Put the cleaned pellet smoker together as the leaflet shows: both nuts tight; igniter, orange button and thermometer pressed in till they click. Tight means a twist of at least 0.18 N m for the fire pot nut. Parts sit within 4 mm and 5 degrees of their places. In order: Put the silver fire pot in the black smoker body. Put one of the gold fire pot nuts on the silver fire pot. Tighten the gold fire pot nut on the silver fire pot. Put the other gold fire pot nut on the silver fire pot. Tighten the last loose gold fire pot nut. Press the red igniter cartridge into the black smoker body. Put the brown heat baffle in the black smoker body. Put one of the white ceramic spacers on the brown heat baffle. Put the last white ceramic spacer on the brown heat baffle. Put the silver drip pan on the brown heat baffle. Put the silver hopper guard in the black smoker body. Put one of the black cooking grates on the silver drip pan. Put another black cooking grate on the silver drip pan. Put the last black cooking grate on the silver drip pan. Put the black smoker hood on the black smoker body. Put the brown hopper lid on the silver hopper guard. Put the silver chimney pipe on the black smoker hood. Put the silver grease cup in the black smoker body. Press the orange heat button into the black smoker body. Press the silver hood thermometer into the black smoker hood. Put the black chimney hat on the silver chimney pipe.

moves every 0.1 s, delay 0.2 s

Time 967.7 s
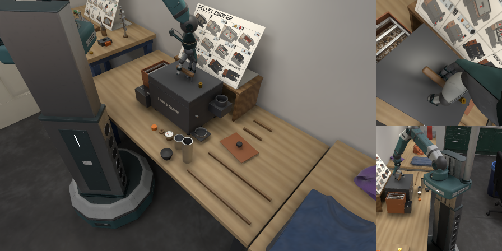C545 R496665504458582461563558552044t515518625i521577625m504576625e446538504

hold
R499500499i500504501
R499499499i500504500
hold
R500500500i500503500
R501500502500499501500
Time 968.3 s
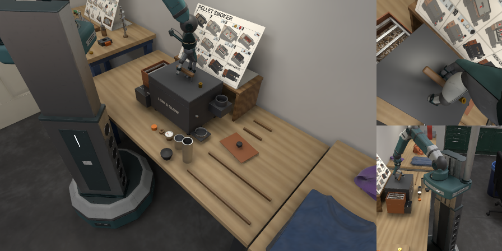C545 R496665504458582461563558552045t515518625i521578626m504576625e446538504

R503499505500498502500
R504498508500497503500
R505497509500497502500
R506492508500497501500i500498500
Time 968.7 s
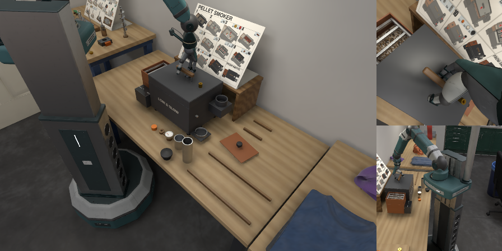C545 R496665505457581460561559553045t515518625i521579626m504576625e446539505

R507485506i500496500
R505477503
R502470500
R504471494500505497500
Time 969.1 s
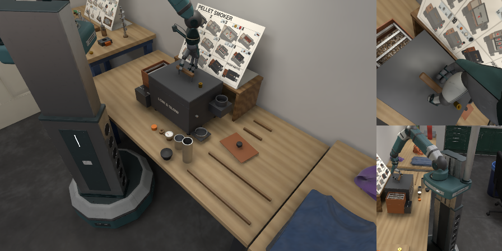C545 R499661508457580458557560556045t515518625i521579626m504576625e446539507

R508479486501512493500
R510488481501515491500
R511494479501516490500
R512497479502516490500
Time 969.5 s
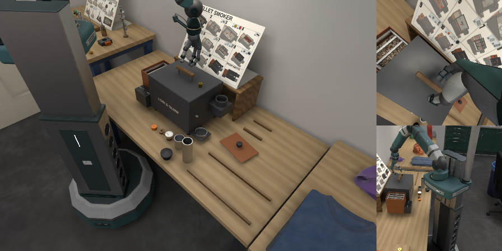C545 R501650506458582462565557551044t515518625i521577626m504576625e441531505

R512497478502516490500
R512498476502516490500
R513498474502515490500
R513498473502515490500
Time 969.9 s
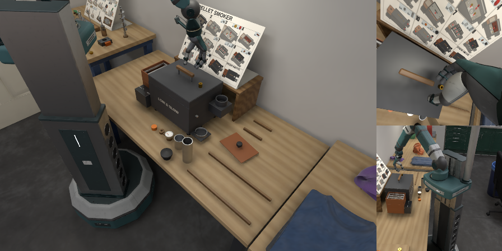C545 R507648496464590476585543531044t515518625i521577626m504576625e438528498

R513498473502516490500
R513498472503516489500
R513499472502515489500
R512499472503515489500
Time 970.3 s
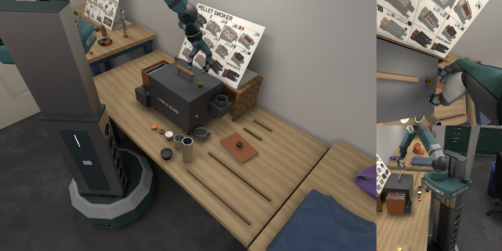C545 R513648485473595487595528510044t515518625i521577626m504576625e437527492

R512499473503515489500
R512498473503514489500
R511498474503513489500
R509499479502510491500
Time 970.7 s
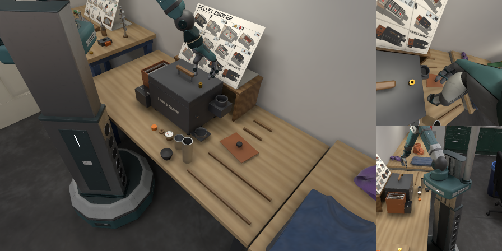C545 R519647473487599496599512488044t515518625i521577626m504576625e437528487

R506500485502507493500
R504500491501505496500
hold
hold
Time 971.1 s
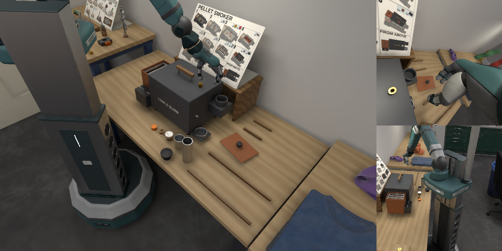C545 R523647466498600500597502475044t515518625i521577626m504576625e437529485

hold
B499500501
B497500508
B492500521
B487500534
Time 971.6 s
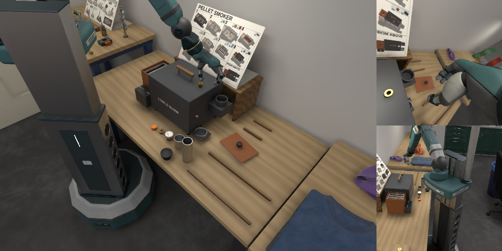C545 R524647465500600500597501474044t515518625i521577626m504576625e437529484

R500500500 B482499545
B478499555
B475499563
R500500500500500500500 B473498569
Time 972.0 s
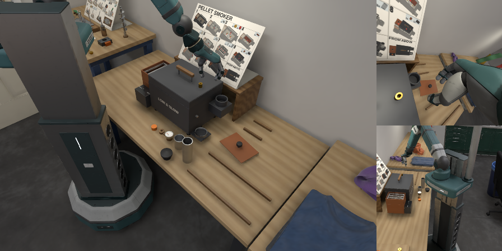C545 R525647476499600500599501485044t515518625i521577626m504576625e437529485

B471498574
R500500501 B470498575
B470498574
B471498571
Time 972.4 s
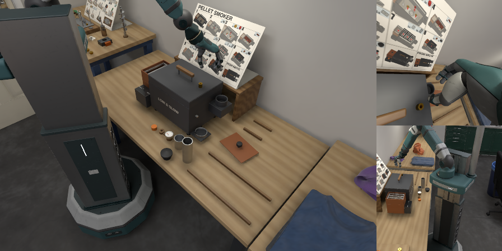C545 R525647494499600500600501504044t515518625i521577626m504576625e436529487

B474498566
B477498559
B480499549
R500500500 B484499538
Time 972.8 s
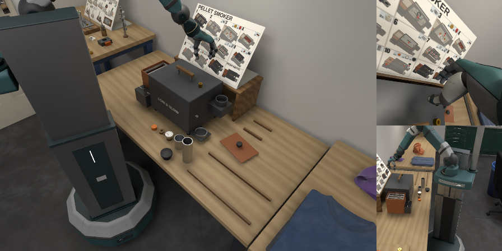C545 R519647517499600500596501528044t515518625i521577626m504576625e435529489

R500500499 B489499527
B494500514
R500500500 B496500500
B490500485
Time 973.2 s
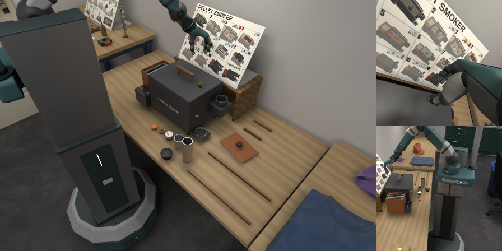C545 R515647526499600500593501538044t515518625i521577626m504576625e435529489

B478500468
R502500497 B467501452
R502500496 B458502439
B453503433
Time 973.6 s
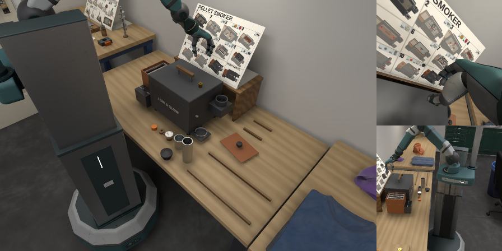C545 R523647512500600500595500532044t515518625i521577626m504576625e443529476

R499499500 B452503432
B454503435
B459502442
B467502453
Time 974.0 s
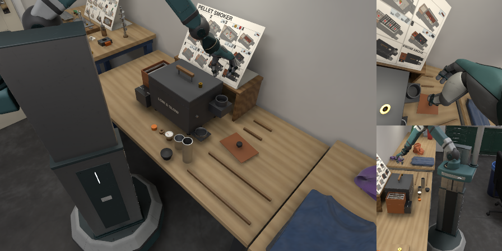C545 R542647464499600500599501513044t515518625i521577626m504576625e456529446

B477501467
R499500502 B488500484
B502500491
R500500503 B518500481
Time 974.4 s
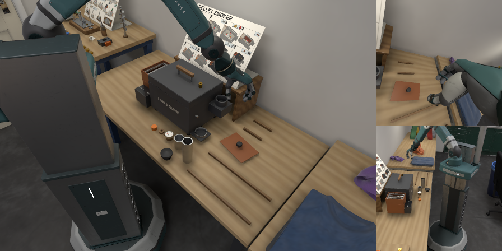C545 R549647432499600500600501500044t515518625i521577626m504576625e461529429

R500500502 B533499464
B545498449
R499499500 B553498440
B556497437
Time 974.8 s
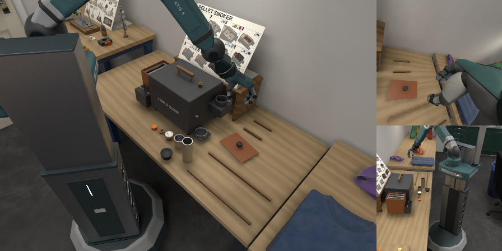C545 R549647430499600500600501492044t515518625i521577626m504576625e460529435

B553497439
B545498448
B533499463
R500501498 B518500479
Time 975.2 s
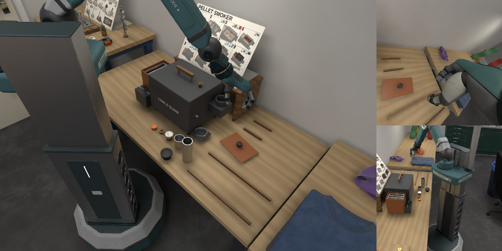C545 R546646425500600500596500473044t515518625i521577626m504576625e460529446

R500500498
R500500499
hold
hold
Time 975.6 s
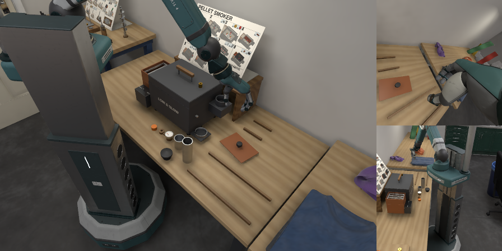C545 R545647424499600500595501468044t515518625i521577626m504576625e460529448

hold
hold
hold
R504515505500499500500
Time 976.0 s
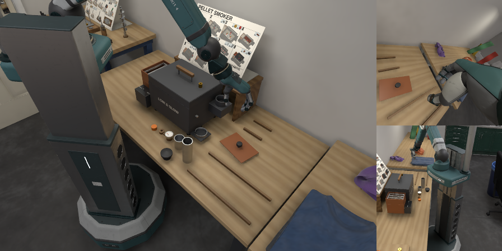C545 R546647424500600500595501468044t515518625i521577626m504576625e460529448

R509531511500498500500
R513541514500497500500
R515545516500496500500
R514546516500496499500
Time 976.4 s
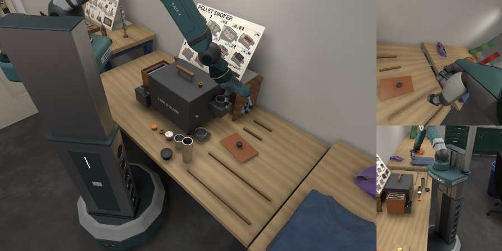C545 R548656427499600500595501470044t515518625i521577626m504576625e467537448

R514546516500497499500
R514547517500497499500
R514548517500497499500
R515547517500497499500
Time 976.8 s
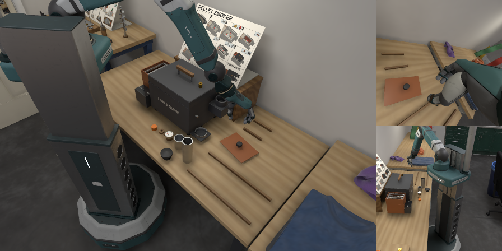C545 R555676433499600500597501475044t515518625i521577626m504576625e476555450

R514546516500497499500
R512544514500497499500
R511541512500497499500
R507533508
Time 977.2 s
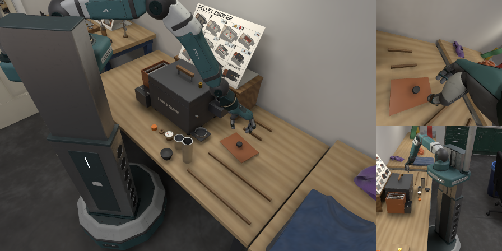C545 R561697440499600500598501480044t515518625i521577626m504576625e481575453

R503523504500499499500
R501512502
hold
hold
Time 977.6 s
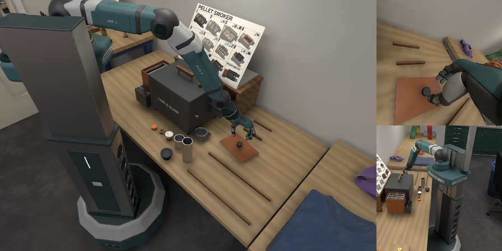C545 R563709443499600500598501482044t515518625i521577626m504576625e481587454

hold
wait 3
R500509500
R501518500
R501522500
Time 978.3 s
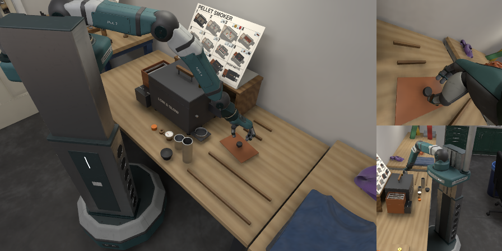C545 R564710443500600500598500482044t515518625i521577626m504576625e481589454

R501519500
R500516500
R499513500
R499508500
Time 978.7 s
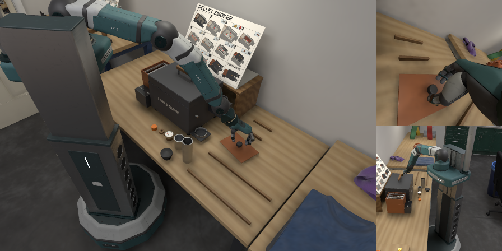C545 R564719443500600500598500482044t515518625i521577626m504576625e480599454

hold
hold
hold
Rt500505500i500494500m500495500
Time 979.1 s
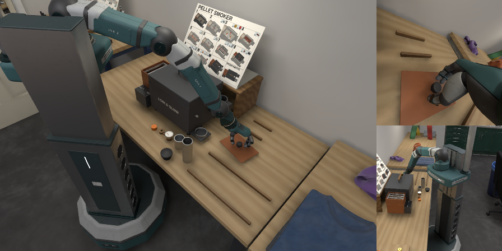C545 R564722443500600500598500482044t515518625i521577626m504576625e480601454

hold
Rt500505500i500494500m500495500
Rt500505500i500493500m500495500
Rt500505500i500493500m500495500
Rt499505500i500493500m500495500
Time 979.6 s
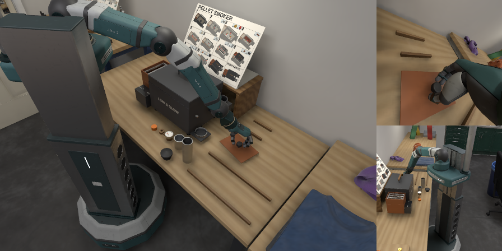C545 R564722443500600500598500482034t516522625i521571626m504571625e480601454

Rt499505500i500493500m500495500
Rt500505499i500498499m500495500
Rt500501500m500495500
Rt500505498i500493498m500499499
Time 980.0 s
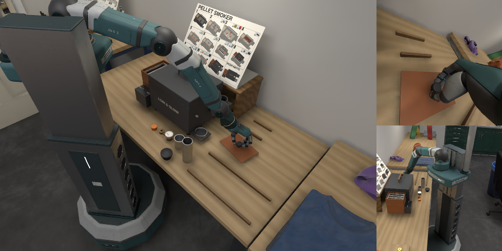C545 R564722443500600500598500482023t515527625i521565626m504566625e480601454

R500500500t501514496i499487497m500496498
Rt502521494i499484496m500495498
Rt502520494m500495498
Rt502520494
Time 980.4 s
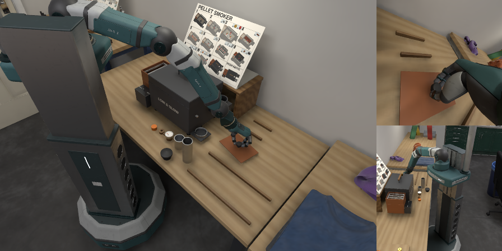C545 R564722443500600500598500482019t515529624i521562626m504563625e480601454

Rt502520494i499486495m501495498
Rt502521494
R499491499t503521493i499485495
R498474499t503522493m500494498
R496460499t503523492i499484494m500494497
R489453499t503525491i498482493m500493497
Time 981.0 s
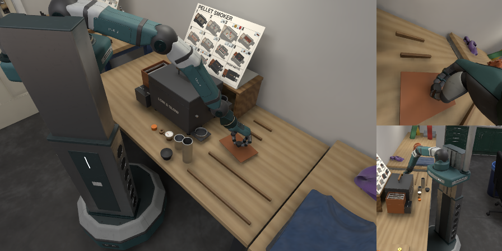C545 R563719443500600500598500482019t515529624i522562626m504563625e480599454

R482453498500501500500t503526491m500492497
R477455497
R474458497500501501500m501492497
R472458498500501501500
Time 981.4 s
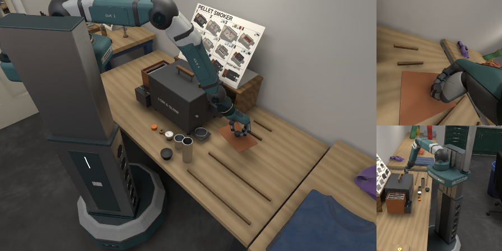C545 R556697442501600500598499481018t515529624i520562626m503563625e480570453

R472459499500501501500
R472459499500501501500
R471459499500502501500
R471459499
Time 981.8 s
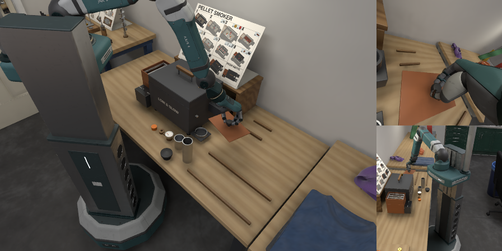C545 R546682442501600500598499480018t515529624i520562626m504563625e476554453

R469461501500501501500
R466464503500501501500
R462472505
R459482508
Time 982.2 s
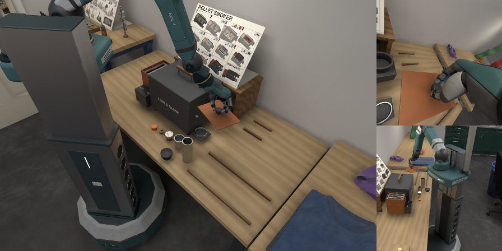C545 R530663443501600500598499478018t515529624i520562626m504563625e464531454

R463493510
R472501509500499501500
R483504506
R493503503
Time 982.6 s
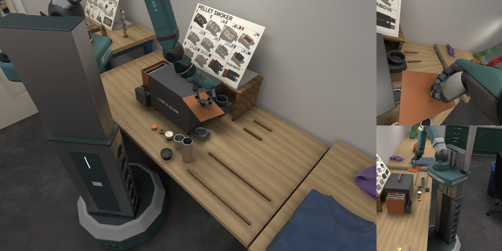C545 R515659446501600500598499478018t515529624i520562626m504563625e457524456

hold
hold
hold
hold
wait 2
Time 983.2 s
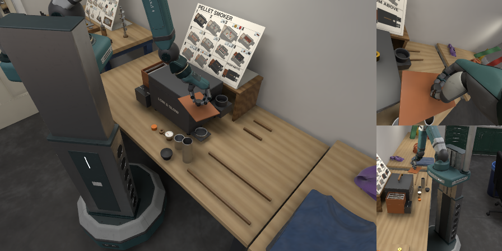C545 R513660447500600500598500479018t515529624i520562626m504563625e457524456

R499497500
R499490500e499491500
R500482500e500482500
R500476500e499477500
R500474500e496475501
R500476500e497477501
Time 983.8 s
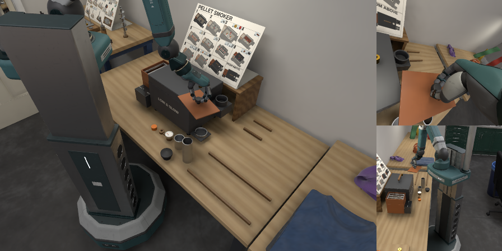C545 R513656447500600500598500479018t515529624i520562626m504563625e457520456

R499479500e499479500
R500480500e501480500
R500484500e504483499
R500492500e505492499
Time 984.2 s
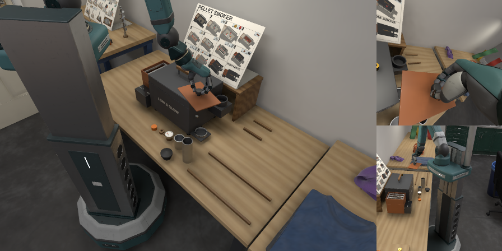C545 R513644447500600500598500479018t515529624i520562626m504563625e456507456

hold
hold
hold
hold
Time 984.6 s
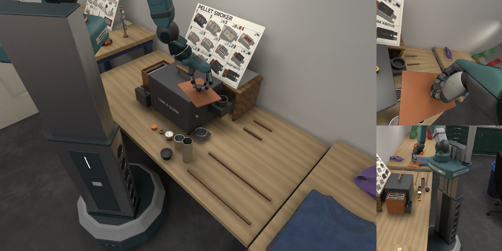C545 R513642447500600500598500479018t515529624i520562626m504563625e458505456

hold
B495500505
B486500515
B475499528
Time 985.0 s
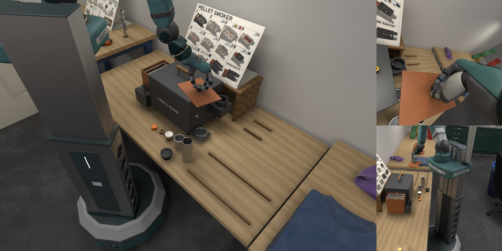C545 R513642447500600500598500479018t515529624i520562626m504563625e457505455

R499499498 B465499541
B456498550
B449497559
B442496566
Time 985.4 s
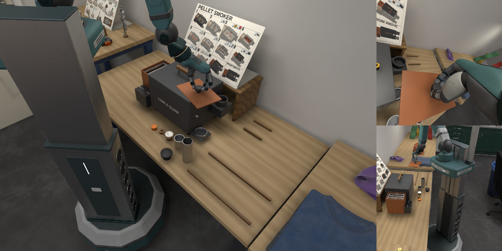C545 R512642444500600500599500486018t515529624i520562626m504563625e456505447

B437495569
B434495571
R501499500 B434494570
B434494569
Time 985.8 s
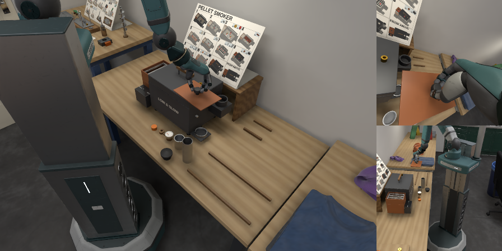C545 R511642442500600500600500503018t515529624i520562626m504563625e455505436

B436495565
B441495559
B447496553
B454497544
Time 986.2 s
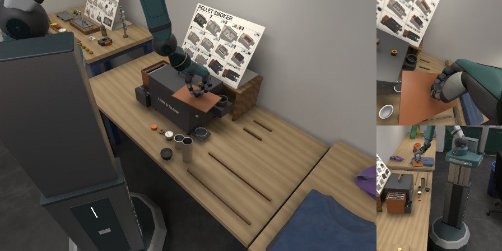C545 R511642437500600500596500527018t515529624i520562626m504563625e458505417

B463497535
B473498526
R499499501 B484498513
R500499500 B493498503
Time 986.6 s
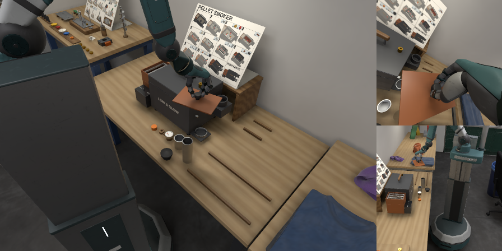C545 R511642435500600500592500540018t515529624i520562626m504563625e461505408

B493499495
B485499484
B474499471
B463500456
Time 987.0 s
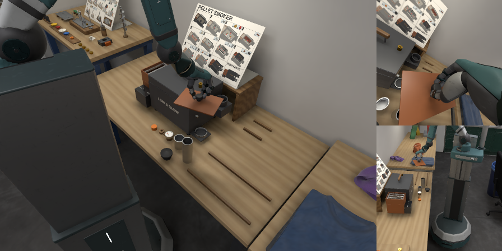C545 R512642432500600500592500540018t515529624i520562626m504563625e462505406

B454501443
R500499499 B446503434
R500499499 B440504427
B436504424
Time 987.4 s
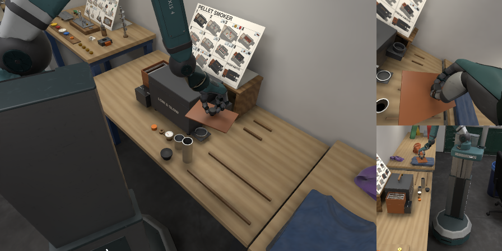C545 R528642403500600500596500529018t515529624i520562626m504563625e477505379

B434505423
R499499499 B434506422
B435506426
B438505432
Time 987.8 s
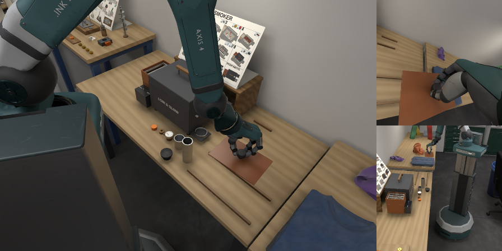C545 R544642351500600500600500507018t515529624i520562626m504563625e489505339

B443505438
B450504446
R499499502 B458503457
B468503468
